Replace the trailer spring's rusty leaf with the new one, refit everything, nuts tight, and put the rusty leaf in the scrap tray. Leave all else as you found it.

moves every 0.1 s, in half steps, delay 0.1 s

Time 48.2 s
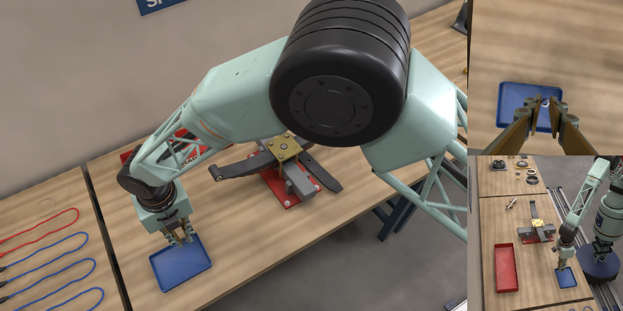C553 R441724346502600500589499546018e520557316

hold
hold
hold
hold
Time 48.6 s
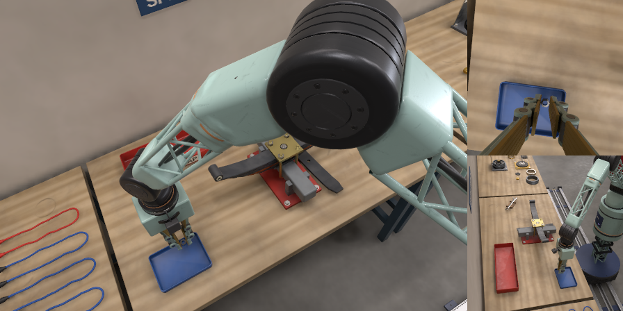C553 R441725347500600500588500547018e520557316

R500500500
R500510500
R500530498
R500542498
R500538498
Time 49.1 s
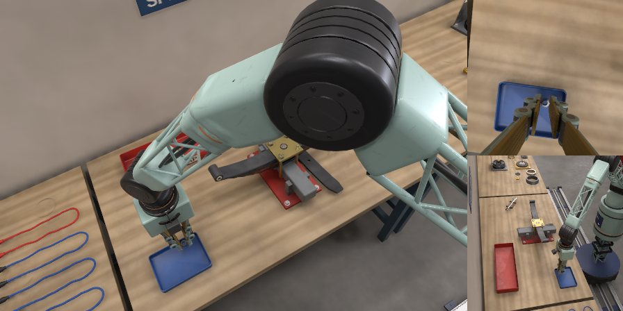C553 R441729346500600500588500547018e517561317

R502526500
R500516500
R500506500500500500510
R500502500500500500505
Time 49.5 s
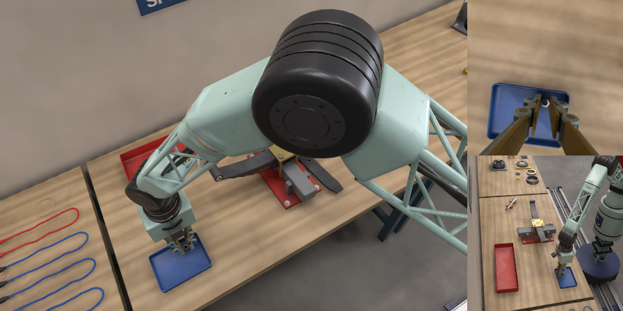C553 R441734346500600500588500547018e516563318

hold
hold
hold
hold
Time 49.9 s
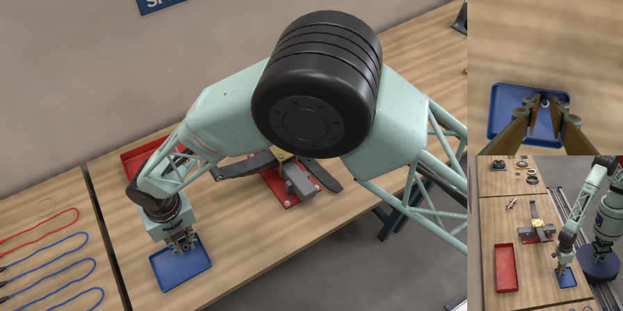C553 R441734346500600500588500547023e516563318

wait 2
R500472500
R504440503
R518408515500506500500
R534398531500510500500
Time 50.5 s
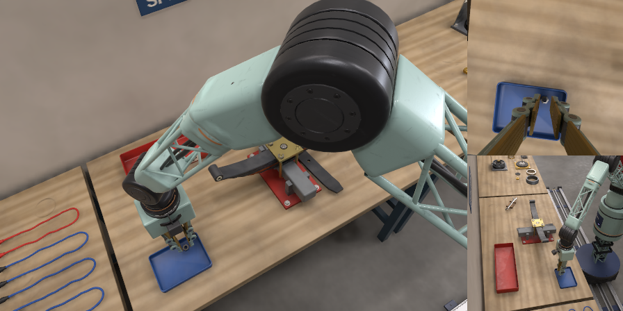C553 R442723347500600501589500546023e521556317

R546390545498512500500
R554388550498514498500
R555392552499516496500
R555392552499516496500
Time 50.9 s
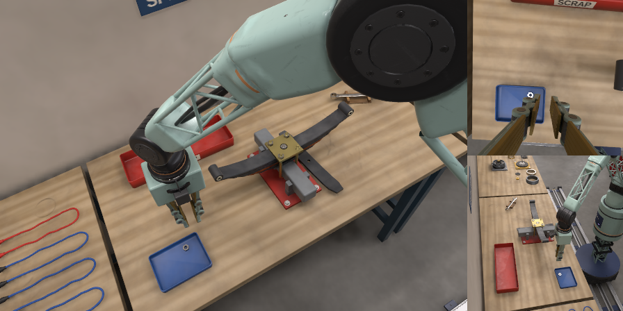C553 R453699357499600500593501536023e538540319

R561398557501518496500
R568410564501518496500
R579438573501522496500
R591468585499526496500
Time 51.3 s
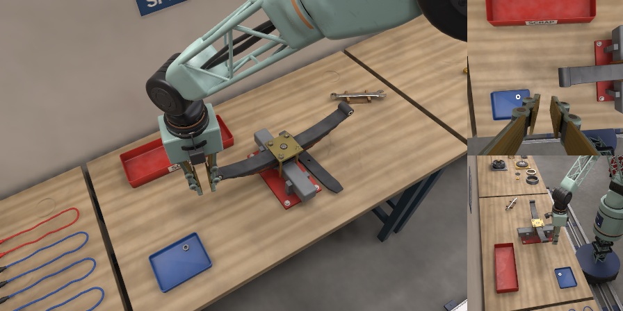C553 R468680371499600501597501523023e553529321

R597494590499526496500
R598502592500526498500
R597510590501528496500
R599516590501528496500
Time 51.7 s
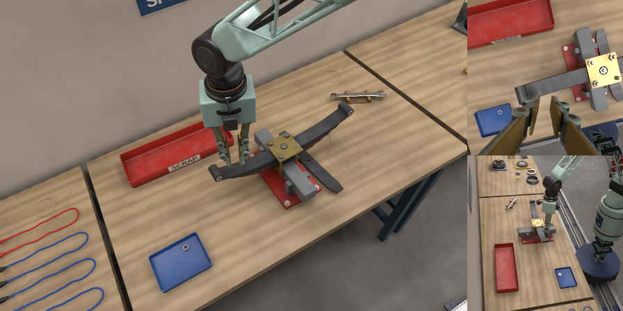C553 R489680390499600499600501503023e565526331

R599522590503526496500
R599522590503526496500
R595520590503526496500
R593524587503526496500
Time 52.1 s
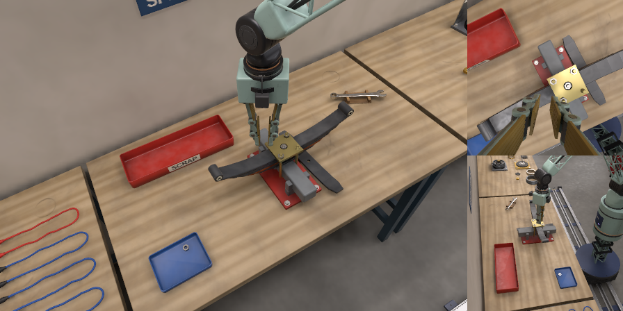C553 R509684409499600499599501483023e574527342

R581526572503522496500
R559528554503516496500
R532536531505510497500
R511540510
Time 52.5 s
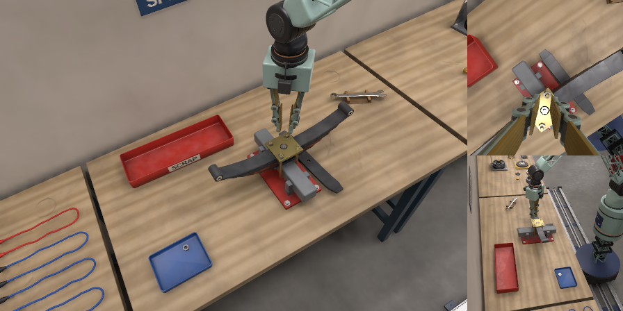C553 R523690421499600498596500471023e578529350

R500540500
R498534500
R500520500
hold
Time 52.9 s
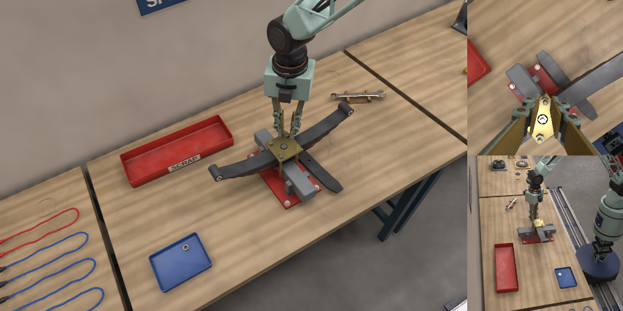C553 R523697421500600500596500471023e576532353

hold
R496500487
R493500477
R489500478
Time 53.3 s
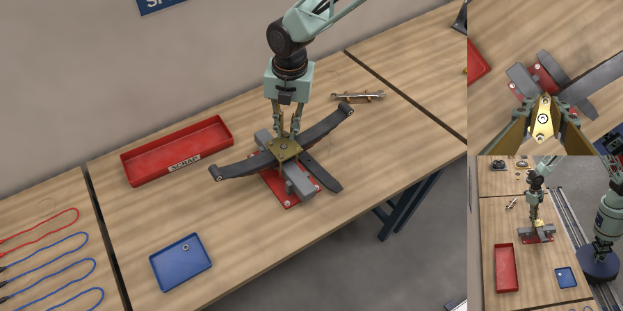C553 R522697418500600500596500471023e575531351

R487500494
R498502530
R512500558
R522502549
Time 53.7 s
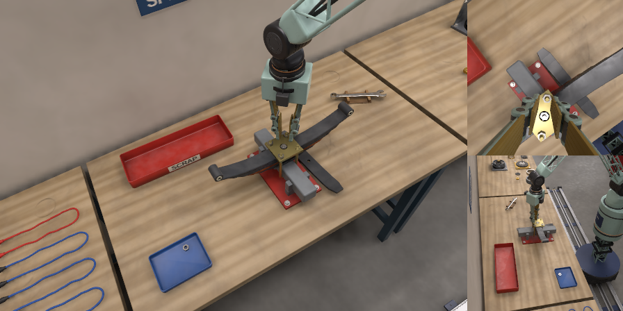C553 R523697422501600500596499470024e575533354

R520500513
R507500465
R488500440
R478498453
